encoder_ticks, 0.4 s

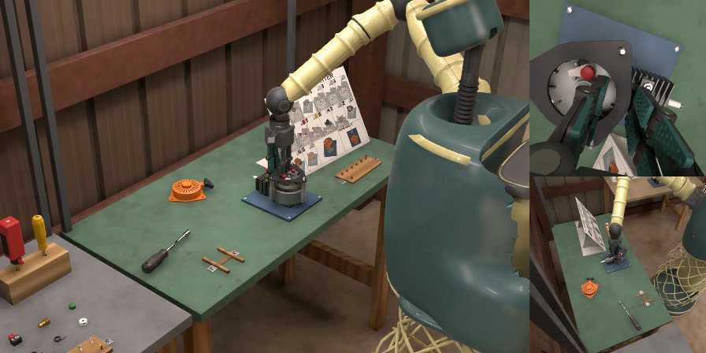R joints 124 33 37 109 -70 -53 -34, 704 -185 123, 0 0 -100, 100 0 0, 31. Torso joints 705. Base. Camera -509 1472 1279, 53 -69 -50, -79 -61 0
3454,2425,2470,3294,1256,1448,1662,31,705,0,0,2048

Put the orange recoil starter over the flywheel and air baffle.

3477,2416,2485,3273,1298,1418,1711,31,706,0,0,2048
